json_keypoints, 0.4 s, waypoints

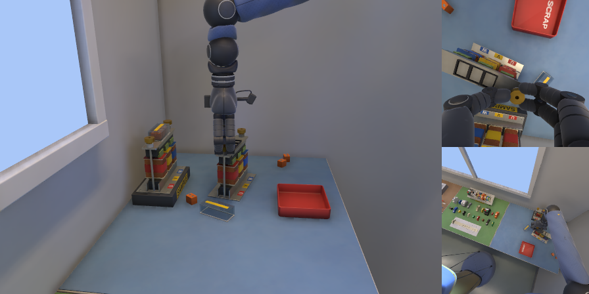R 747 -559 993, 0 1 -100, -22 97 1, 11, tips 0 -18 158, 15 15 159, -15 17 159. Base. Camera 562 317 1322, 20 -92 -34, -98 -21 -1
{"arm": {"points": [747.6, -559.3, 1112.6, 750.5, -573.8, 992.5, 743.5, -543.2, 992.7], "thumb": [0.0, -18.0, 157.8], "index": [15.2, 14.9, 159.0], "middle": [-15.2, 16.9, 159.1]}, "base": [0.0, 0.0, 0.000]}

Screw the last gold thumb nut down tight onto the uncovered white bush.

{"arm": {"points": [747.2, -559.9, 1113.8, 744.6, -568.8, 993.8, 748.9, -549.3, 993.9], "thumb": [0.0, -0.3, 146.9], "index": [15.2, 2.5, 151.6], "middle": [-15.2, 2.3, 151.0]}, "base": [-0.2, 0.0, 0.000]}
